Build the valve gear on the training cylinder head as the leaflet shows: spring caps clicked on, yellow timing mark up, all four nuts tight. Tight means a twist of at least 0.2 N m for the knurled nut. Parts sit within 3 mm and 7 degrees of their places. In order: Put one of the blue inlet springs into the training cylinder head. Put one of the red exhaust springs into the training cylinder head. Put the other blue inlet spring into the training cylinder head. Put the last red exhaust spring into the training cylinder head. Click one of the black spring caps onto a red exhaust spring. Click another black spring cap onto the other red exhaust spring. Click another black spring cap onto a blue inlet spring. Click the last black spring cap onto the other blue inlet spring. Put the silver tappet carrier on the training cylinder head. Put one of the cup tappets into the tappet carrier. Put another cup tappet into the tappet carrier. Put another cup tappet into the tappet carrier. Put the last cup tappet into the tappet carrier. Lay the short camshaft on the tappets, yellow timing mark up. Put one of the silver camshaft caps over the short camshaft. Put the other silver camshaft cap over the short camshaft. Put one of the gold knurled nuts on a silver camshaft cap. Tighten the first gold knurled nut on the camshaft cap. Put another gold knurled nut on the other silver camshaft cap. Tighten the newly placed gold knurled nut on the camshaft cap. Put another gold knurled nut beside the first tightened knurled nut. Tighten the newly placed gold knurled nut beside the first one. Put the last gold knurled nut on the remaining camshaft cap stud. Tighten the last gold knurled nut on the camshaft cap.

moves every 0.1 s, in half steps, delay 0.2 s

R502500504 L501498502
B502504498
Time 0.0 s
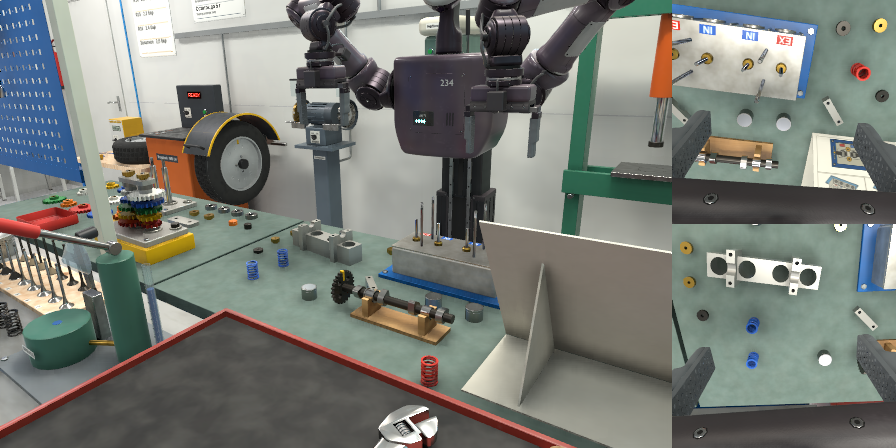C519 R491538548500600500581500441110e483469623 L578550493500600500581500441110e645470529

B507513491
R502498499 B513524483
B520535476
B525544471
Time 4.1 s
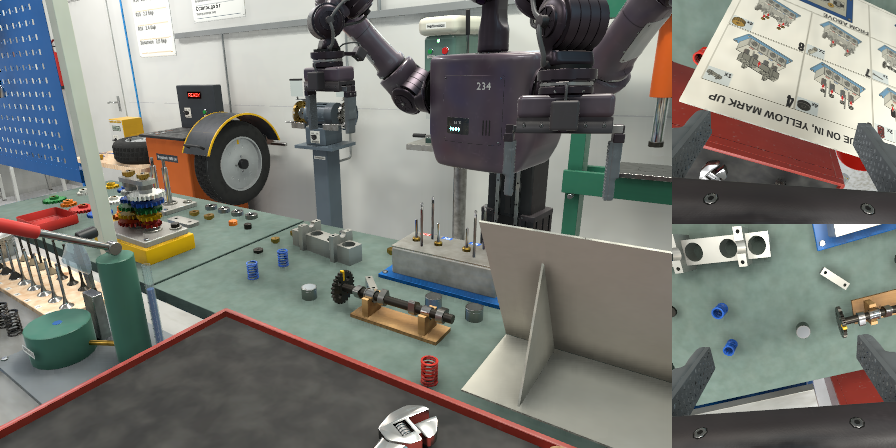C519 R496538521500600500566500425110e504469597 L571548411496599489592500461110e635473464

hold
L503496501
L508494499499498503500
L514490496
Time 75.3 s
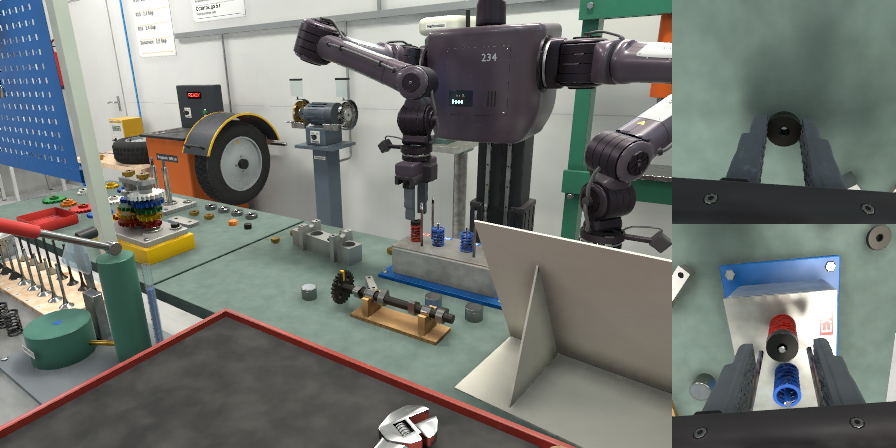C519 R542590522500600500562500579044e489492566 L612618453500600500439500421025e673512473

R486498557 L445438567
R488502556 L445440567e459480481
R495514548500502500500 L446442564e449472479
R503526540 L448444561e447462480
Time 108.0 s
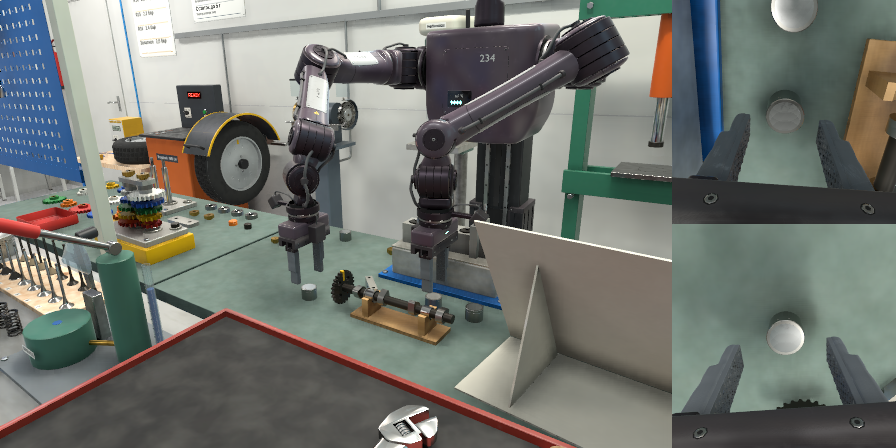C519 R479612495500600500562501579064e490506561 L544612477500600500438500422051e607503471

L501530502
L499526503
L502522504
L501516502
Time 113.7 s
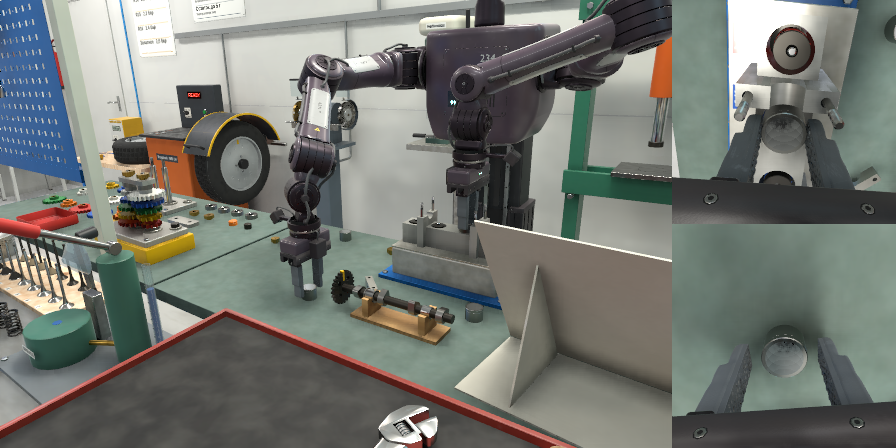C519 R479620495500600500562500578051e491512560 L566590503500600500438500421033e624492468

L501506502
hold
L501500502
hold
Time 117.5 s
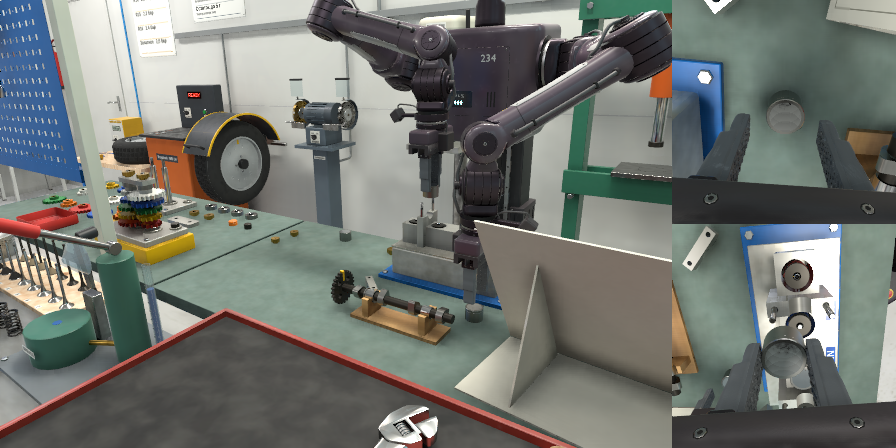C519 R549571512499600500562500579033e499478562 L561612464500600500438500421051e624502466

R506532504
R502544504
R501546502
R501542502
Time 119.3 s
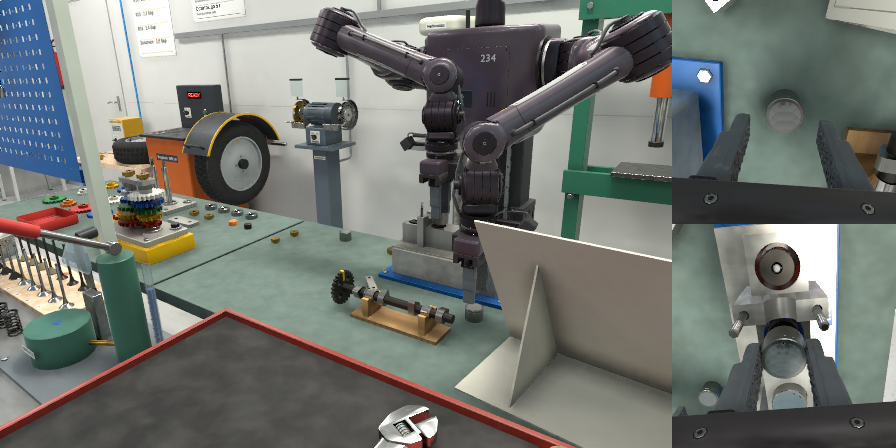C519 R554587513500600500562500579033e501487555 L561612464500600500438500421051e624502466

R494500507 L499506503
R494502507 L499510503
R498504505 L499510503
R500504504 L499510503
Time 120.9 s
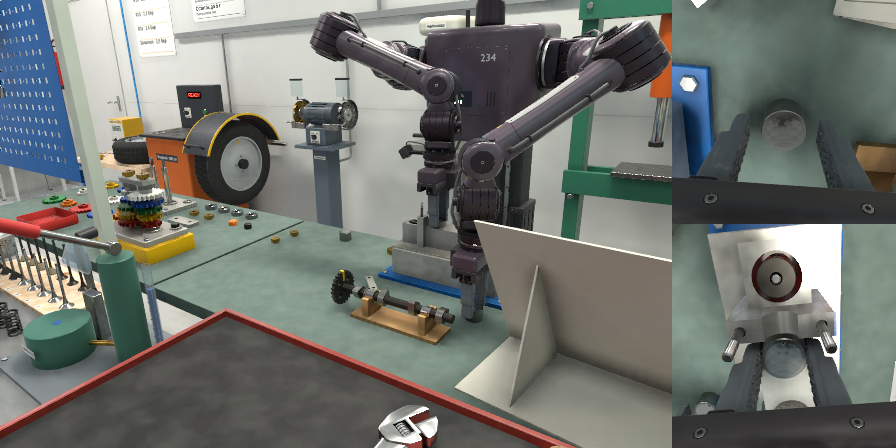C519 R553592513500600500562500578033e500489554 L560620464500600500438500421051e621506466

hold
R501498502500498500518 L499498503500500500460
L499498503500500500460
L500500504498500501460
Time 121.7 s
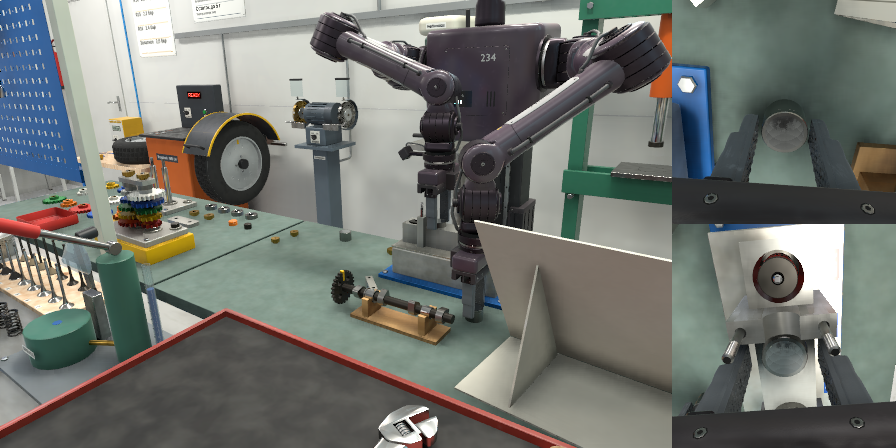C519 R553592513500600500562500579051e501490554 L560621464500600500438499421033e621506466

R500496504 L501494502
R500474504 L502474504
R500450504 L502450505
R495432509 L504426509
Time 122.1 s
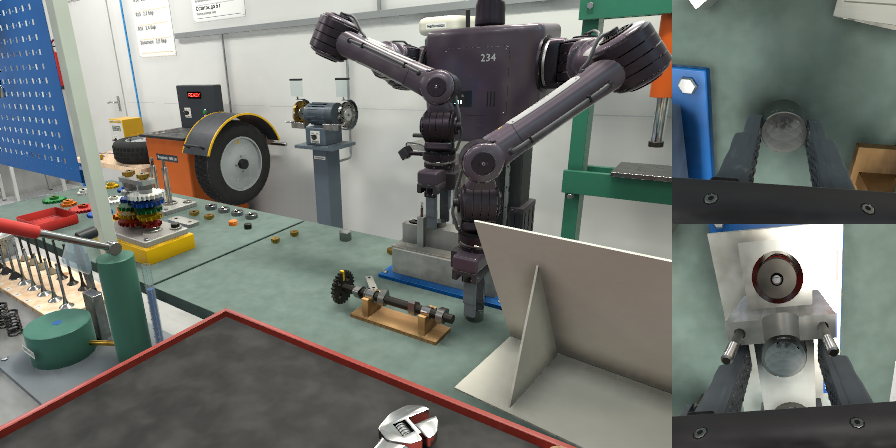C519 R553592513500600500562500579051e500490554 L561620464500600500439499421033e621506466

R491426515 L510412517
R485440524e485464535 L519406527
R475462533 L527412536
R466486542 L533426544e536460508
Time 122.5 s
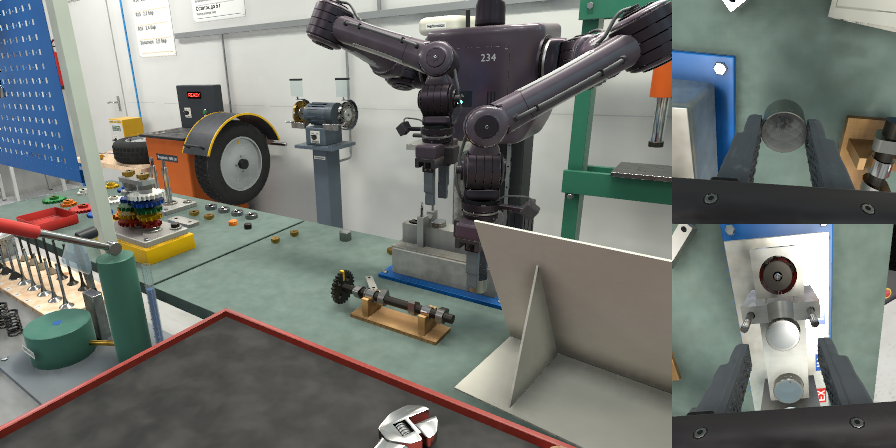C519 R551577515500600500562500579051e498483559 L562603466499600499438499421033e627499466

R460506551 L538442549
R450524564 L536456550
R443538574 L535466548
R442544577e454524567 L532474541
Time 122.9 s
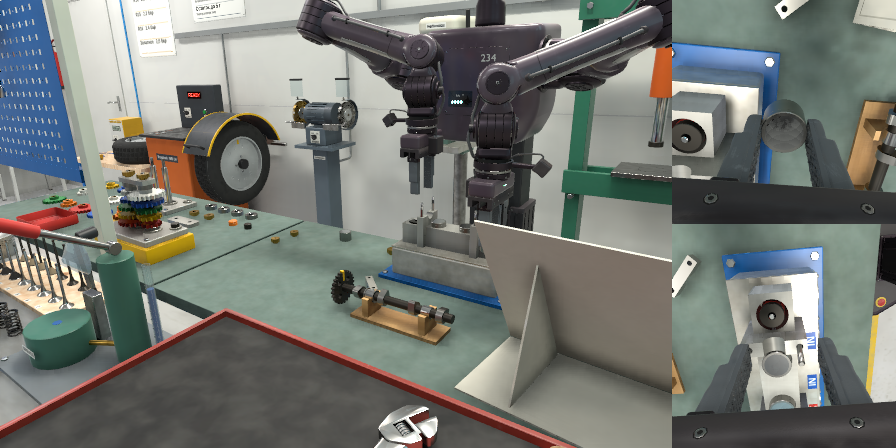C519 R544576525500600500562500579051e492480569 L570588476499600499439499421033e637490467

R442546577e458524572 L525482537
R442546577e460530577 L516492541
R442546577e464534585 L509502544
R442546575e472536588 L505508544
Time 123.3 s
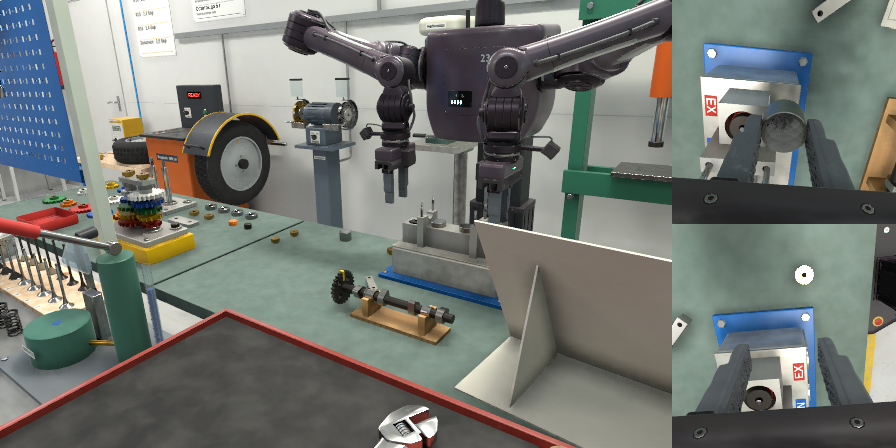C519 R531586542501600500562500579051e482485584 L576583484499600499439499421033e644488468

R442546575e477542598 L505510540
R442546577e484558610 L503512527
R444546576e494564621 L502514514
R445546573499502503500e509566626
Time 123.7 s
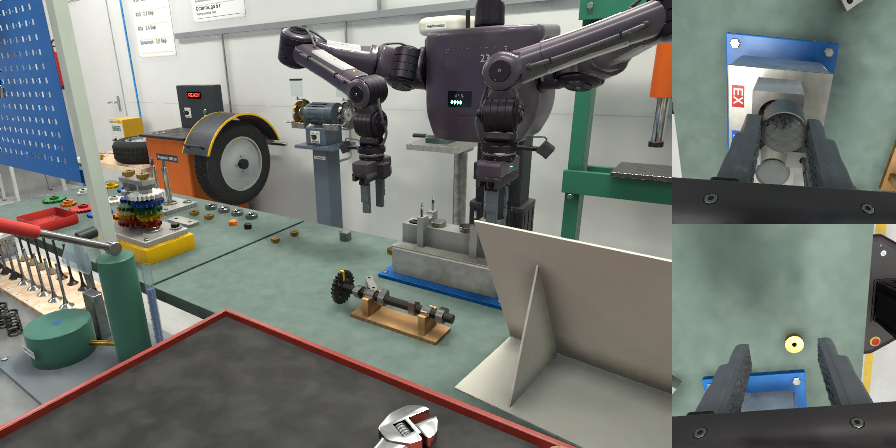C519 R518596558501600500562500579051e475494606 L578585493500600499438499421033e641488468

R445544569e522562622 L501502502
R453538561e532544600 L503500501
R462532552e532526576
R474526536e523514547
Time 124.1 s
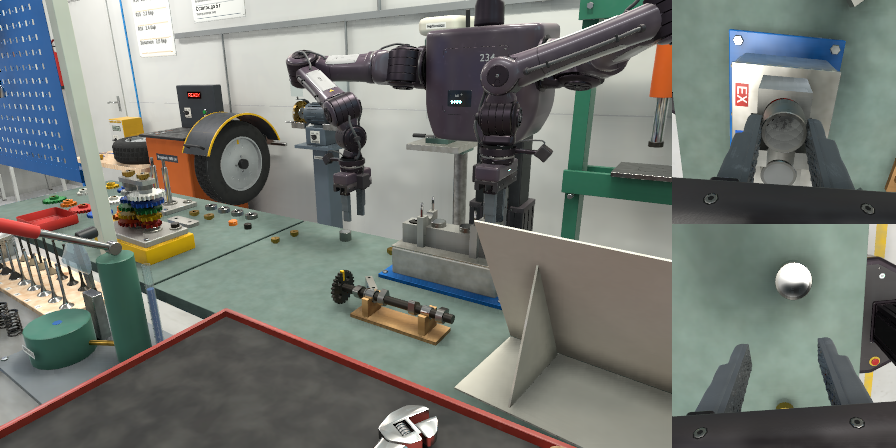C519 R506606574500600500562500578051e478508634 L577587494500600500438499421033e640489467

R482520523e513506525
R492510512e505502511
R499502503e500502500
hold
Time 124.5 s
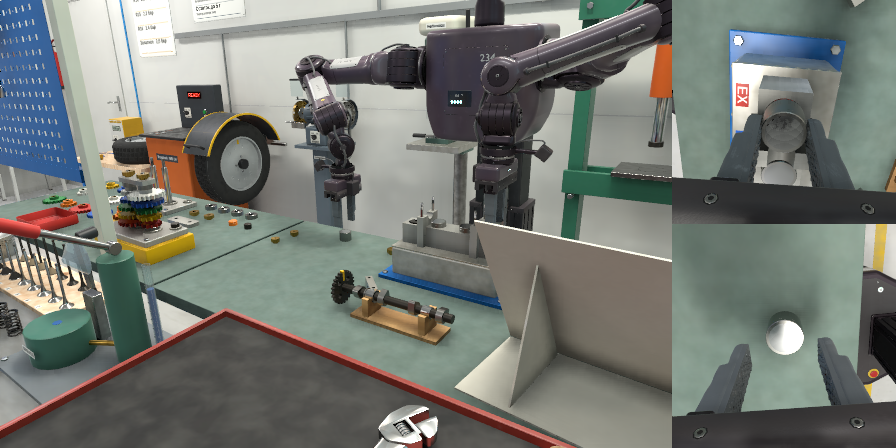C519 R501612582500600500562500578051e484512646 L577587494500600500438499421033e640489467

hold
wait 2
R502498499
R504498498 L504500498
hold
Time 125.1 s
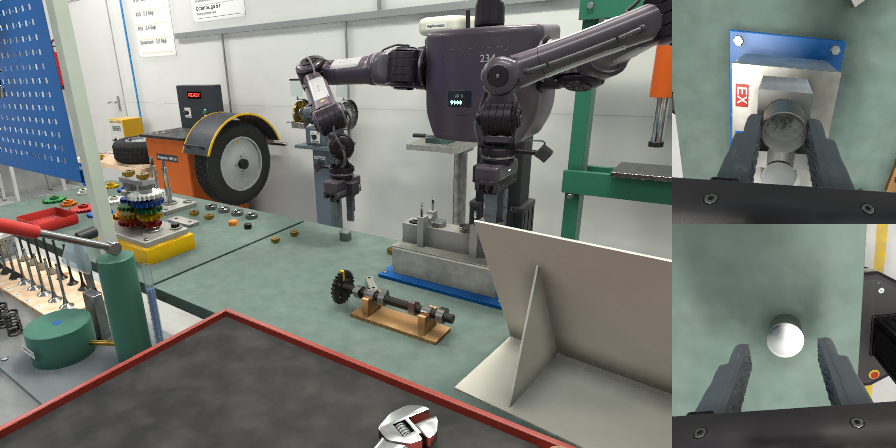C519 R501612581500600500562500578051e484512647 L577587494500600500438499421033e640489467

hold
hold
R503502501 L502498504500502500500
R503506501 L498500505
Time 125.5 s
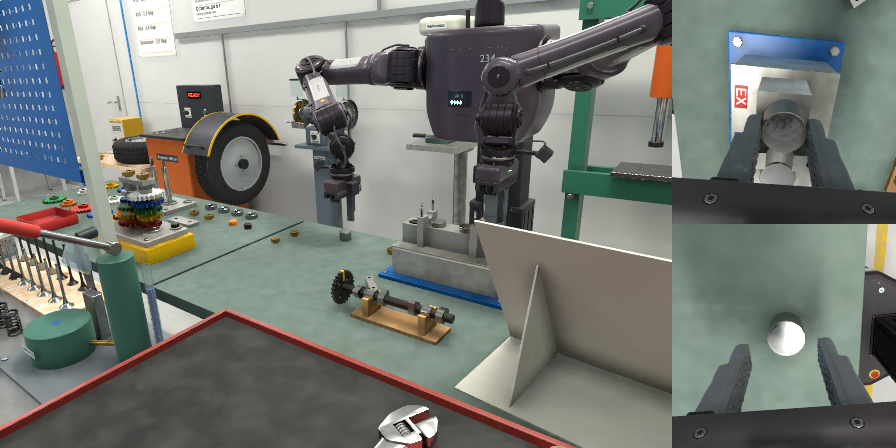C519 R501612581500600500562500578051e484512646 L578587493500600500438499421033e641489467

R503508503 L498502505
R503510503 L500504504
R503510501 L503504501
R503508501 L504504500
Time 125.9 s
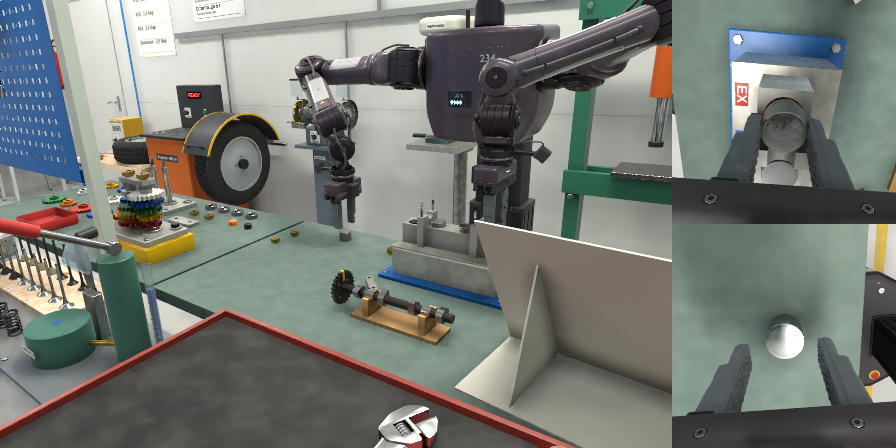C519 R501613581500600500562500578051e483512646 L577588494500600500438500422033e639490467

R503508501 L503504501
R504510500 L503504501
R503510501 L503504501
R503510501e498504495 L503506501
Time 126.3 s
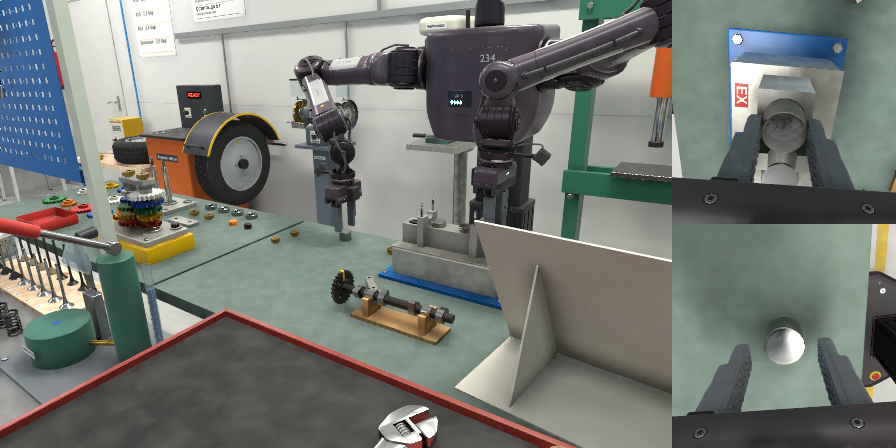C519 R501616581500600500562500578051e483513645 L577589494500600500438500422033e639490467

R503510501e500508496 L503508501
R503508501 L503508501
R503506501 L503508501
R503506501500500500500 L503506501
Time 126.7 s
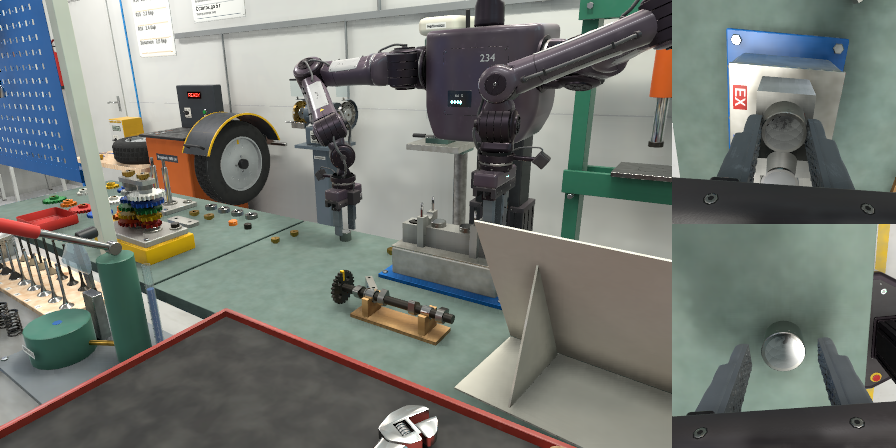C519 R501618581500600500562500578051e483514644 L577590494500600500438500422033e638491467

R503506501 L503506501
R501504502 L503506501
R501502502
R503500501
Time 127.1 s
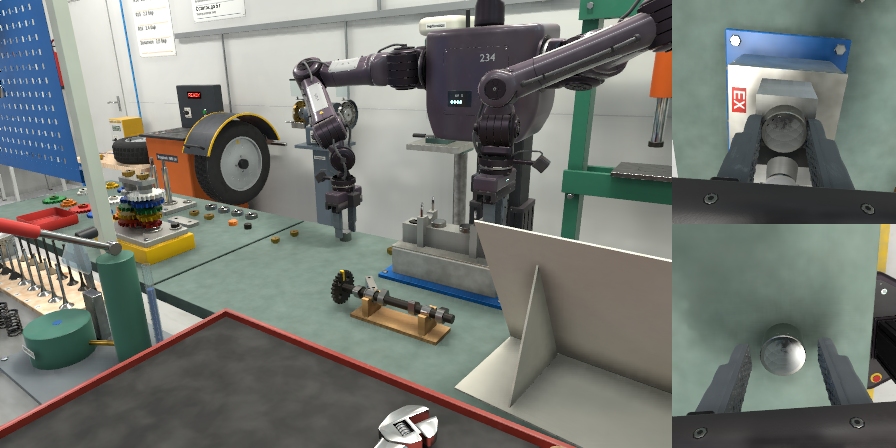C519 R501620581500600500562500578051e482514644 L577592494500600500438500422033e638492466

hold
hold
R503498501500498500460 L503498501500498500518
R503498501500498500460
R503498501500500500460 L503500501500500500500
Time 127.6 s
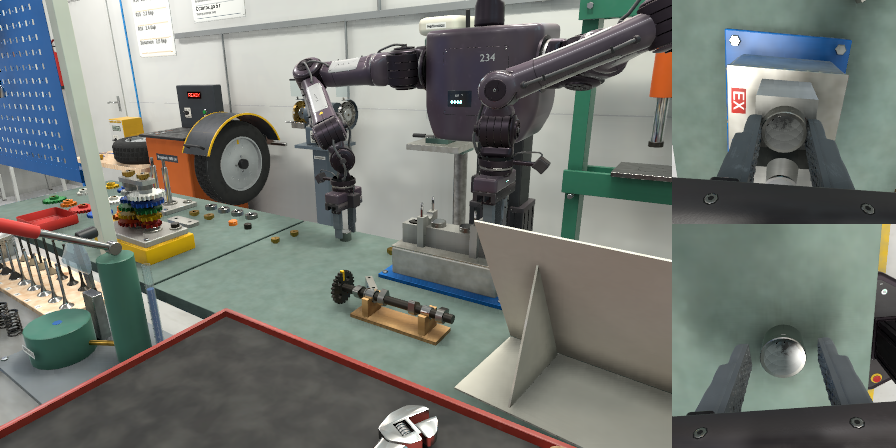C519 R501621581500600500562500578051e482514643 L577593494500600500438500422033e638492466

hold
hold
R502498499500500500461
hold
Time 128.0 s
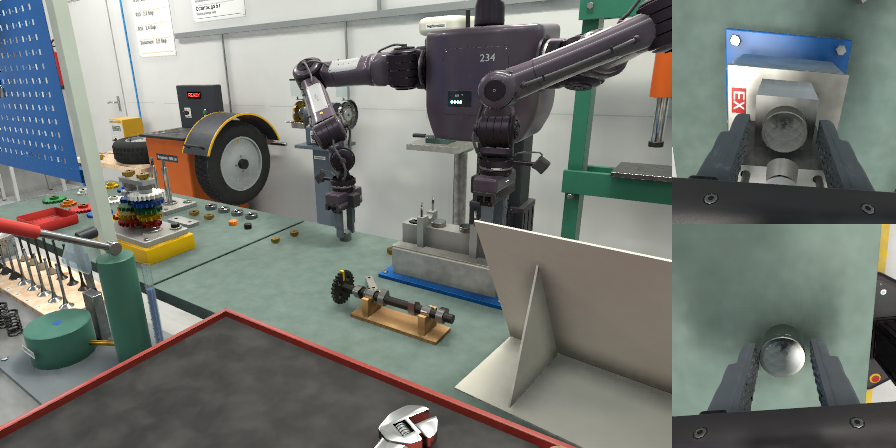C519 R501621582500600500562500579040e482514643 L577593494500600500438500421051e638492466

R502496499 L502496499
R506488495 L503484497
R514476487 L501472493
R524466471 L501472478e510482507
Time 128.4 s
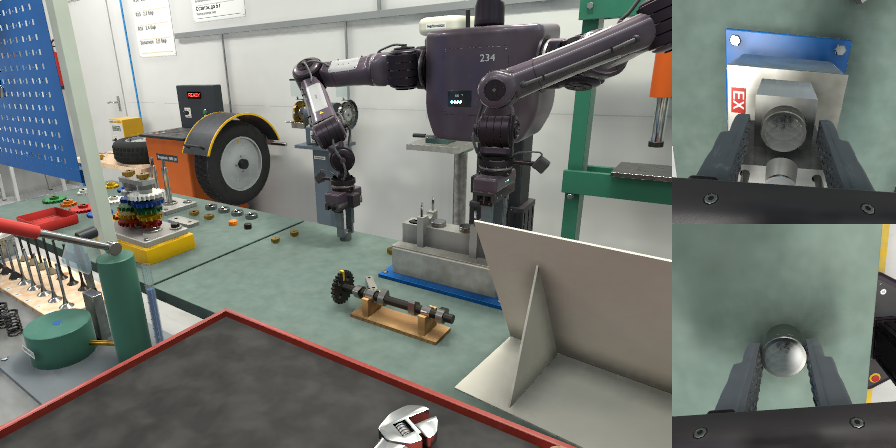C519 R501620581501600500562500579033e482514643 L577592494500600500438500421051e638492466

R534460454 L497478460
R544454438 L490482443
R551450429e467480392 L482484436
R554448425 L468492444
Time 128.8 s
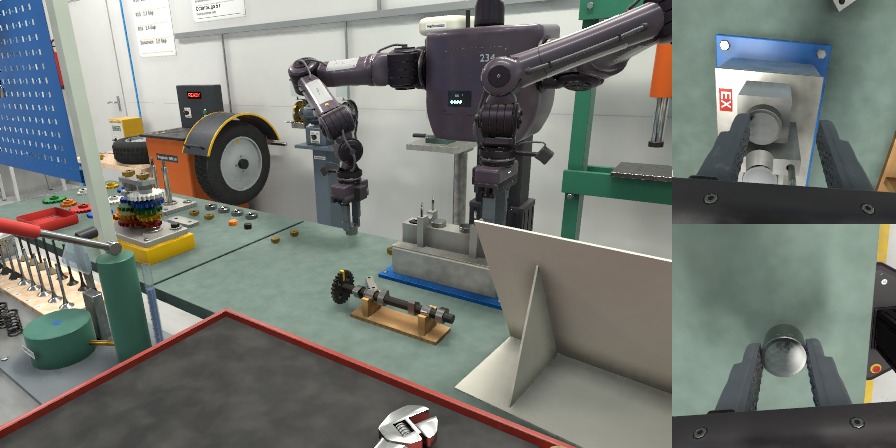C519 R507613573500600500562500579033e479514637 L576587488500600500438500421051e641489467

R557446426 L455502459
R557446426e500466379 L436512474
R555446427e514438380 L417520483
R552448430e524430393 L407526485
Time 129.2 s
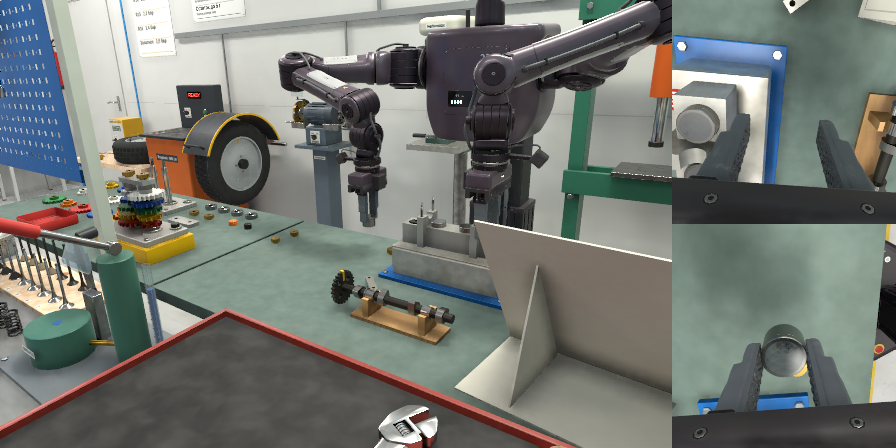C519 R517603558500600500562500579033e473509612 L569586477500600500438500421051e637489467

R550452436e535432407 L405528484
R544456443e535448427 L406528486
R539460450e530466445 L406528486
R534468458e530472454 L407528485
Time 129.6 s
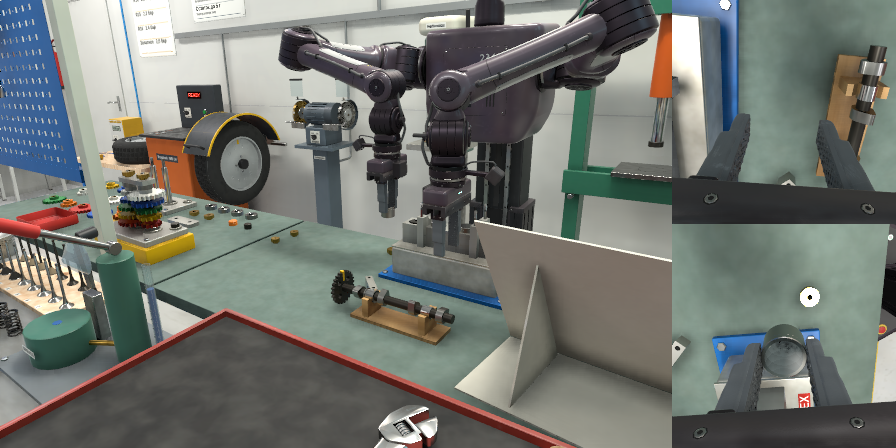C519 R529590541500600500562500579033e478495588 L546592473500600500438500421051e617492469

R531476462e533468457 L415526486
R530488460e531478457 L429522488
R531496457 L442518489
R528502461 L461516491
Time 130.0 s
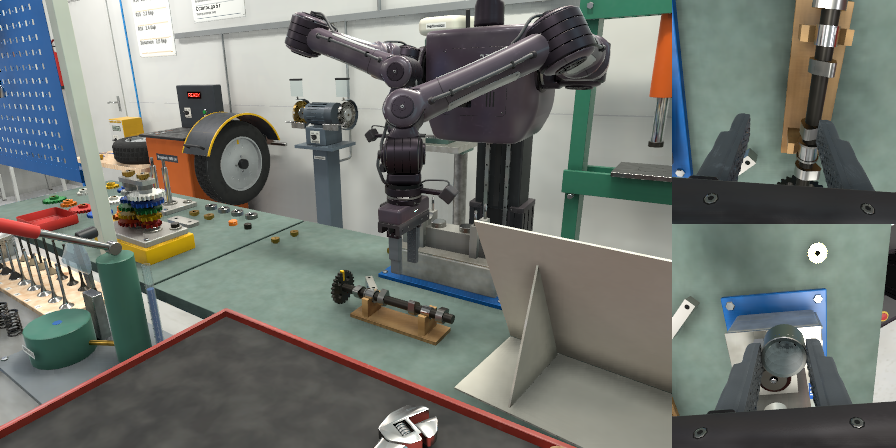C519 R536584531500600500562500579033e484487577 L526598470500600500438500421051e597498477

R525504469 L476514495
R517510484 L490508498
R508514494
R504510498
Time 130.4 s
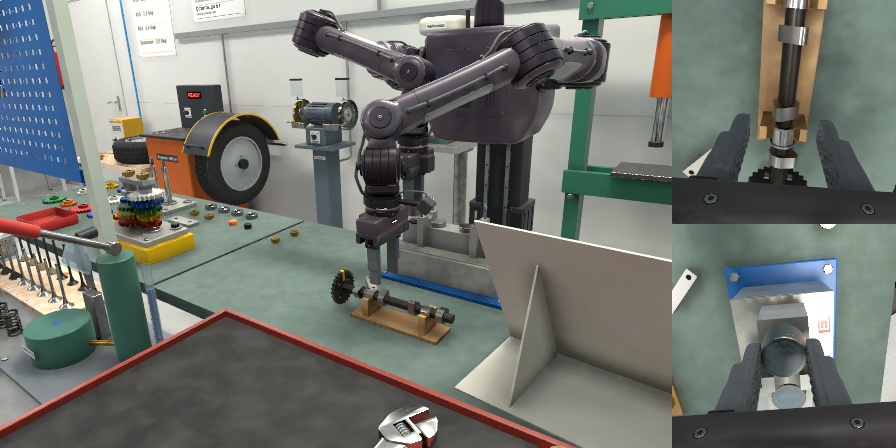C519 R541585523500600500562500579033e490486568 L518602468500600500438500421051e586504484

hold
L501498502
hold
hold
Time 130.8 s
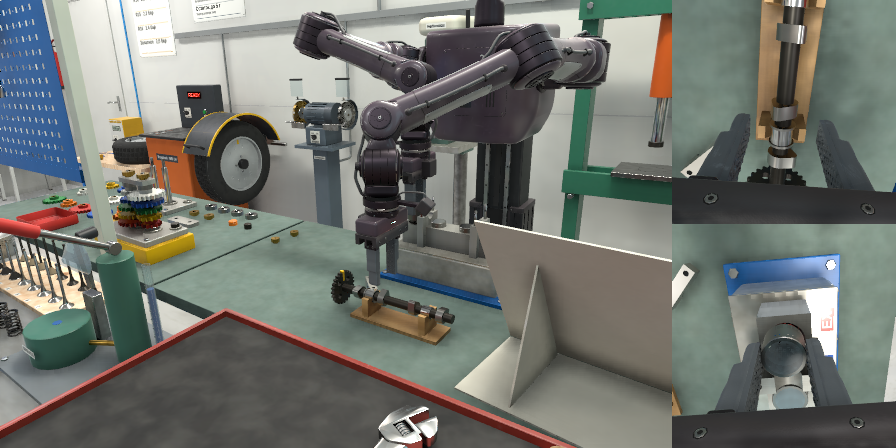C519 R541587522500600500562500579033e490488566 L517602468500600500438500421051e586504484

L505500502500500500493
R503500503 L505502502
R507500501 L503506501
R507500501 L501510502
R504502500 L502512504500500500504
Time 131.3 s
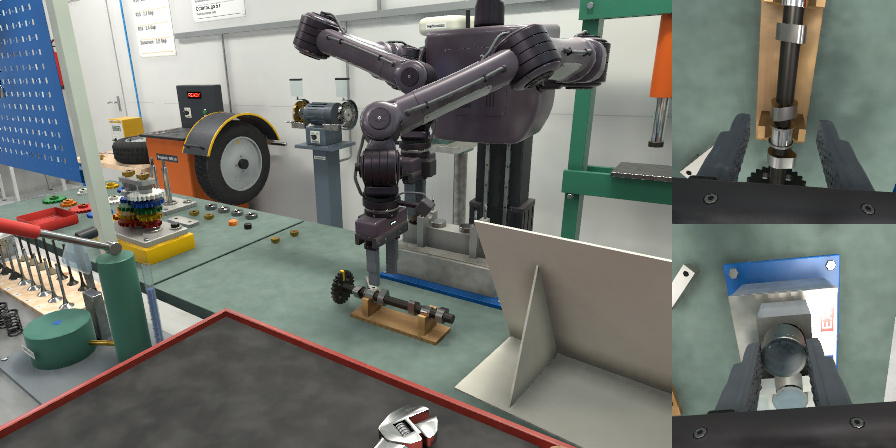C519 R541587522500600500562500579033e490488566 L517602468500600500438500421051e586505485

L503510503
R503502501 L503510503
R503502501 L503510501
R501502502 L503510501
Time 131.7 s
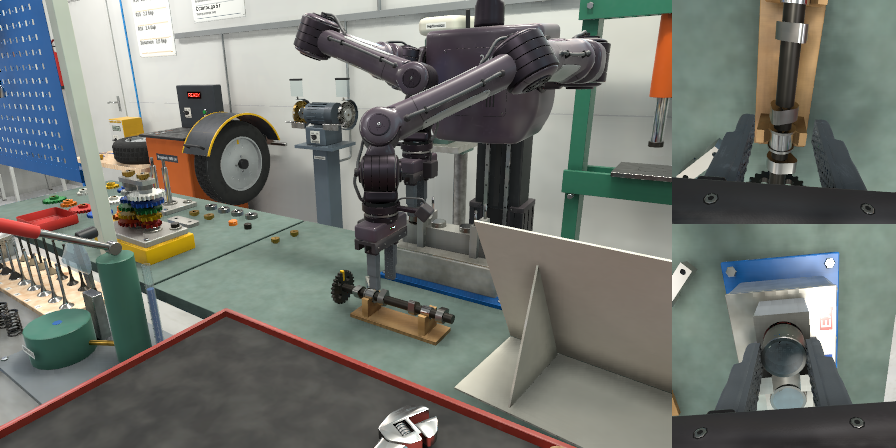C519 R542588522500600500562500579033e491488566 L517605468500600500438500421044e585506485

R501502502 L503508503
L503508503
R503502501 L503510503
R503502501 L503510503
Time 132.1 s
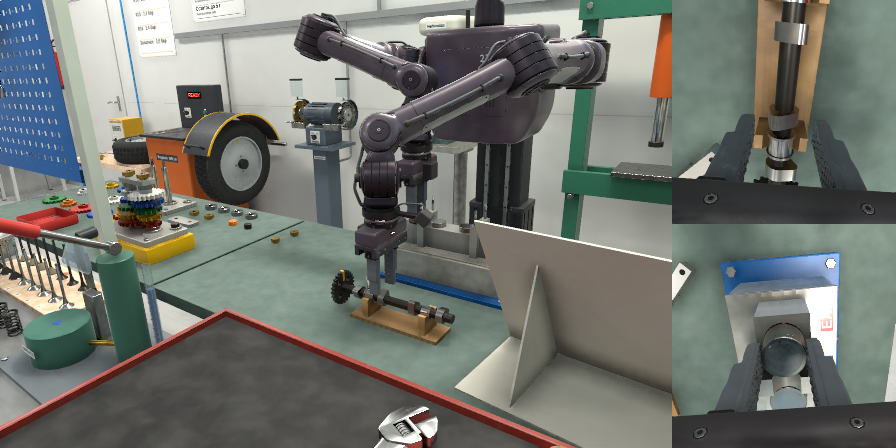C519 R542589522500600500562500579033e491489565 L517608468500600500438500421044e585508485

R501502502 L503510503
R501502502 L503510501
R503504501 L503510501
R503504501 L503508503
